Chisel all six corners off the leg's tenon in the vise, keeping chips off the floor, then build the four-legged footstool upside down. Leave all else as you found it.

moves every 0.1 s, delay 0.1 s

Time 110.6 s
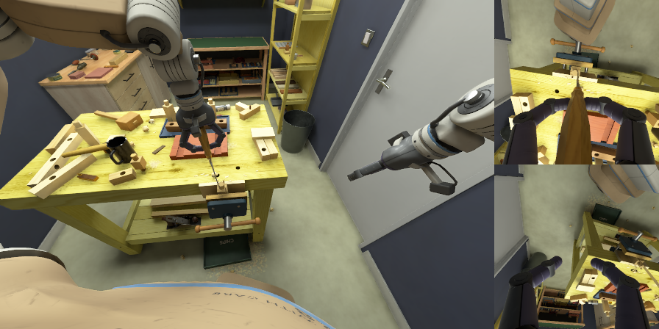C549 R578580315488594532406500465045t500469646i500530646e624509256 L473581339507600502404507472013t500516629i500486630e423499310 E515548

hold
hold
L500505498
L500509497
L500512497
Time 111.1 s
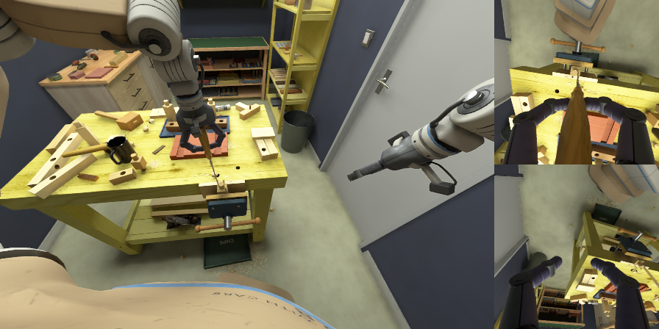C549 R578580315488594532406500465045t500469646i500530646e624509256 L474581339507600502404507472013t500516628i500486630e423499310 E515548

L500515498
L499517498
L498518499
L498519499
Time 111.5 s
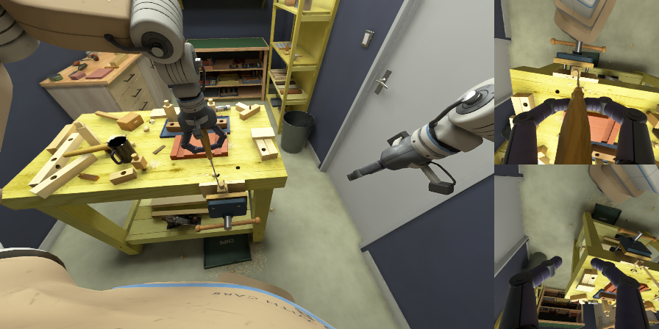C548 R578580316488594532406500465045t500469646i500530646e624510257 L474582340507600503404507472014t500516628i500486629e423500312 E515548

L498520499
L498521499
L497521499
L497521499
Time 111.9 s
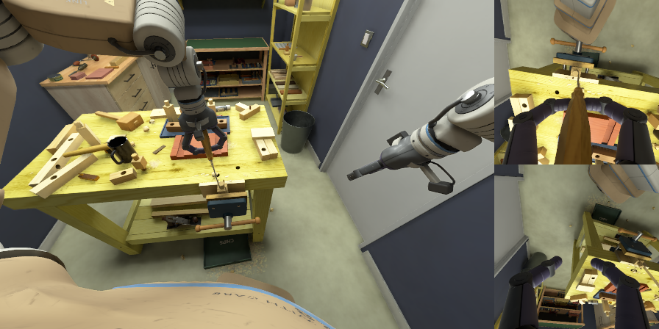C548 R578580316488594532406500465045t500469646i500530646e624510258 L474584340507600503404507472014t500517628i500487629e423501312 E515548

L497521498
L497522498
L497522498
hold
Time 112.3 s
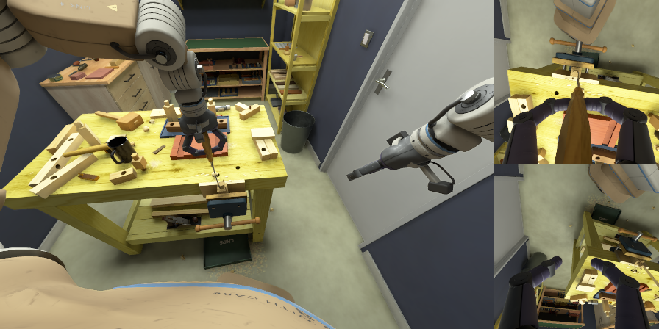C548 R578580316488594532406500465045t500469646i500530646e624510258 L474585340507600503404507472014t500517628i500487629e423502313 E515548

hold
hold
hold
L497516499
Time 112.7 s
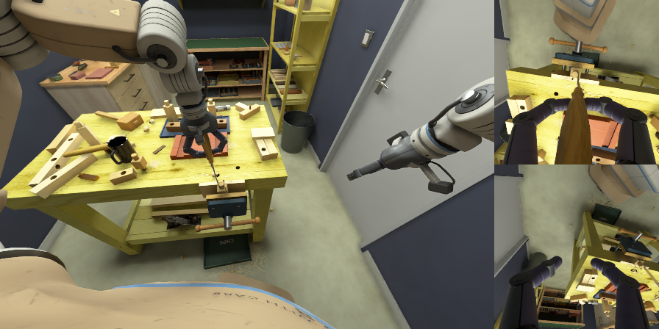C548 R578580316488594532406500465045t500469646i500530646e624510258 L474587340507600503404507472014t500517628i500487629e423502313 E515548

L498517499
L498518498
L497518498
hold
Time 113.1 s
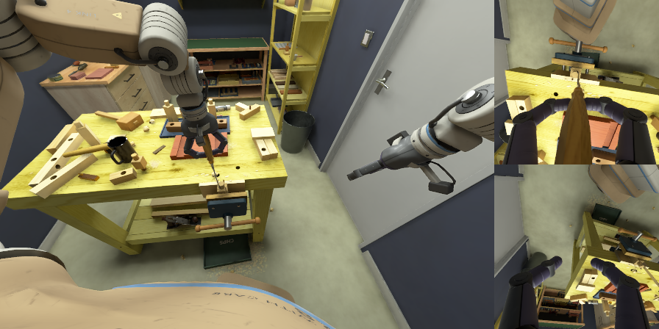C548 R578580316488594532406500465045t500469646i500530646e624510258 L474588340507600503404507472014t500517628i500487629e423503314 E515548

hold
L497508499
L497499499
L497486499
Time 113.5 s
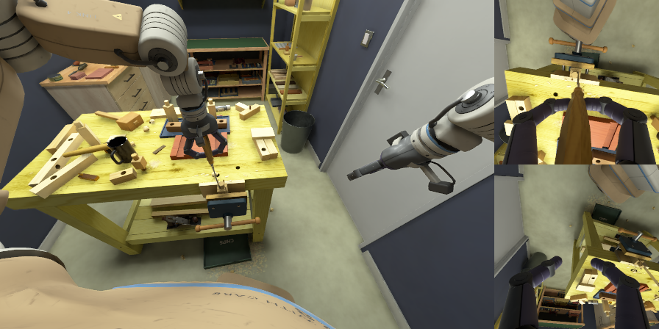C548 R578580316488594532406500465045t500469646i500530646e624510257 L474588340507600502404507472013t500516628i500486629e423503313 E515548

L498475498500497499500e499486493
L499475495501485499500e500486493
L500486492501471500500e502490495
L502494491500462500500e505494497
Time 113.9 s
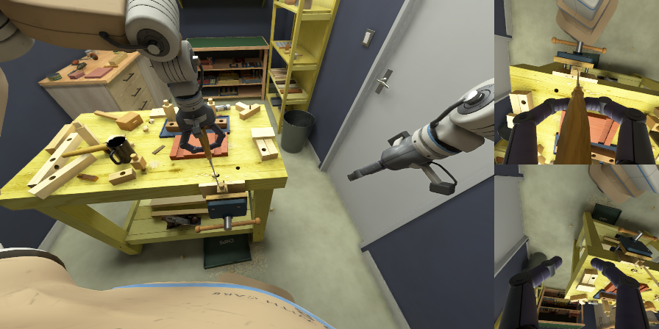C549 R578580315488594532406500465045t500469646i500530646e624509256 L474581339507600503407508463013t500516629i500486630e422499310 E515548

L503498492500459500500e506498500
L504499494500459500500e507502503
L505500494500459499500e510499502
L504501494500466499500e511496499
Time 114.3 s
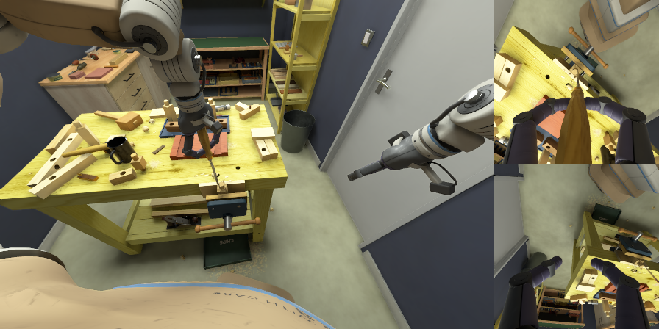C549 R578580315488594532406500465045t500469646i500530646e624509256 L475580336504600507443508418013t500516629i500486630e423497309 E515548

L503500496500475500500e509497500
L501499497500487500500e506500501
hold
hold
